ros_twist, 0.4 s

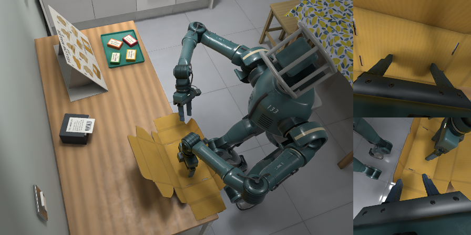R 409 -122 915, 5 53 -84, 79 50 36, 52. L 470 64 815, 1 0 -100, -2 100 0, 99. Base. Camera 795 597 2120, -24 -50 -83, -94 34 6

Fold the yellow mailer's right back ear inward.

right_twist: {linear: {x: 0.155, y: -0.101, z: -0.094}, angular: {x: 0.27, y: -0.40, z: 0.57}}
right_gripper: {position: 0.000}
left_twist: {linear: {x: 0.000, y: 0.000, z: 0.000}, angular: {x: 0.00, y: 0.00, z: 0.00}}
left_gripper: {position: 0.100}
cmd_vel: {linear: {x: 0.000, y: 0.000}, angular: {z: 0.000}}
